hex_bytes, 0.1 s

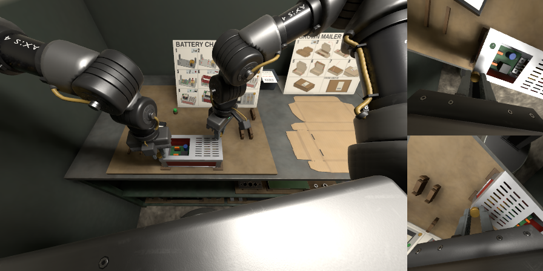R 60 430 309, 0 100 0, -60 0 -80, 20. L -152 430 220, 0 100 -1, 99 0 13, 20. Base. Head -11 55. Camera 544, 0 82 57, 100 0 0

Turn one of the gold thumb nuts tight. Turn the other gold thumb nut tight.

7FD7FC801804801AC5DB98008008008037FFADFDB7800800800800800
